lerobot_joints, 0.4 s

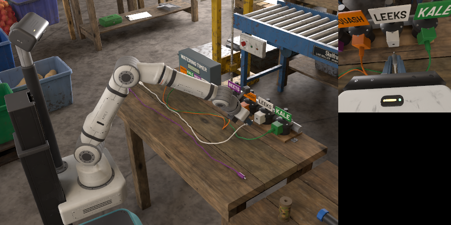R joints 26 26 91 36 35 -58, 697 -227 899, 62 8 -78, 12 -99 0, 12. Torso joints 289. Base. Camera -128 -1329 1834, 33 77 -54, 90 -43 -7
{"j1.pos": 26.1, "j2.pos": 25.5, "j3.pos": 90.8, "j4.pos": 36.3, "j5.pos": 35.2, "j6.pos": -57.9, "grip.pos": 11, "t1.pos": 289.0, "forward.pos": 0.0, "left.pos": 0.0, "turn_left.pos": 0.0}

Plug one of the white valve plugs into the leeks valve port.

{"j1.pos": 25.9, "j2.pos": 26.1, "j3.pos": 89.9, "j4.pos": 35.9, "j5.pos": 35.6, "j6.pos": -57.7, "grip.pos": 0, "t1.pos": 289.0, "forward.pos": 0.1, "left.pos": 0.0, "turn_left.pos": 0.0}
